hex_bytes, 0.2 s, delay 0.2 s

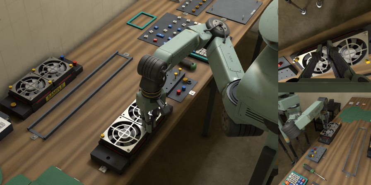R 41 944 853, 0 100 0, -82 -1 -57, 13. Base. Camera 1025, 0 68 73, 100 -1 0

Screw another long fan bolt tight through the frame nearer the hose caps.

7F67F47FC80280251DFF6800800800
